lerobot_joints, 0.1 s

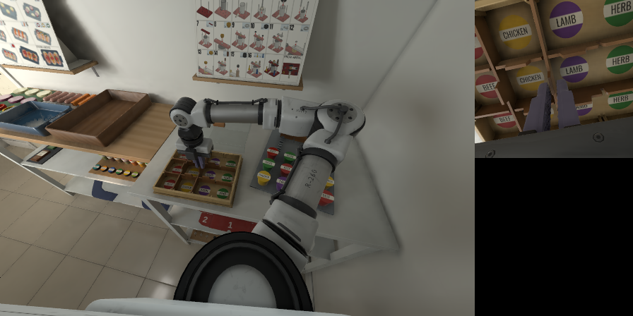R joints 38 105 -88 122 104 -84 90, 611 168 67, 0 0 -100, -12 -99 0, 10. Torso joints 605. Base. Camera 248 5 534, 65 4 -76, 6 -100 0
{"j1.pos": 37.8, "j2.pos": 104.6, "j3.pos": -87.7, "j4.pos": 121.8, "j5.pos": 103.6, "j6.pos": -84.2, "j7.pos": 90.3, "grip.pos": 9, "t1.pos": 605.5, "forward.pos": 0.0, "left.pos": 0.0, "turn_left.pos": 0.0}

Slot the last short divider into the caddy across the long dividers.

{"j1.pos": 43.2, "j2.pos": 104.7, "j3.pos": -84.8, "j4.pos": 120.6, "j5.pos": 105.2, "j6.pos": -86.9, "j7.pos": 77.8, "grip.pos": 9, "t1.pos": 606.6, "forward.pos": 0.0, "left.pos": 0.0, "turn_left.pos": 0.0}
